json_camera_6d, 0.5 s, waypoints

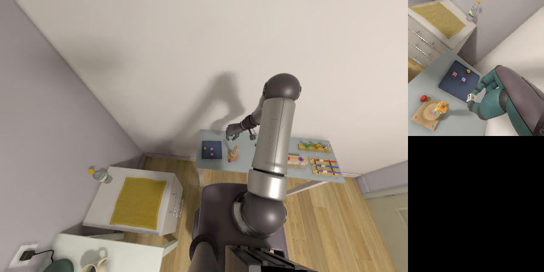R 174 21 954, 0 53 85, -100 -4 3, 4, tips 15 33 124, 16 58 126, 6 45 63, -10 42 56, -22 42 51. Base. Head 5 59. Camera 997, 0 -52 -85
{"arm": {"position": [0.174, 0.021, 0.954], "rotation": [-0.050, 0.847, -0.529, -0.999, -0.042, 0.027], "gripper": 0.004, "thumb": [0.015, 0.033, 0.124], "index": [0.016, 0.058, 0.126], "middle": [0.006, 0.045, 0.063], "ring": [-0.010, 0.042, 0.056], "little": [-0.022, 0.042, 0.051]}, "base": [0.000, 0.000, 0.000], "head": [0.089, 1.022]}

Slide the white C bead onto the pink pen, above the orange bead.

{"arm": {"position": [0.213, 0.037, 0.915], "rotation": [-0.166, 0.832, -0.529, -0.986, -0.141, 0.087], "gripper": 0.000, "thumb": [0.016, 0.050, 0.118], "index": [0.019, 0.041, 0.119], "middle": [0.006, 0.045, 0.063], "ring": [-0.011, 0.043, 0.055], "little": [-0.022, 0.042, 0.051]}, "base": [0.000, 0.000, 0.000], "head": [0.089, 1.022]}
